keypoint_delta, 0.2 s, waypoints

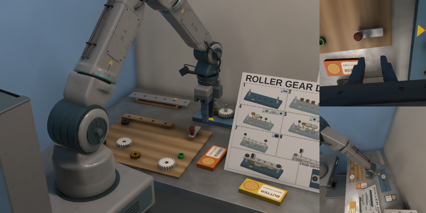R 126 666 1262, 0 100 0, 48 0 88, 30. Base. Camera 765, -2 44 90, 100 5 0

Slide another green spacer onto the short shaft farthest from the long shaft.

R440516433501499498500500499 B500500500
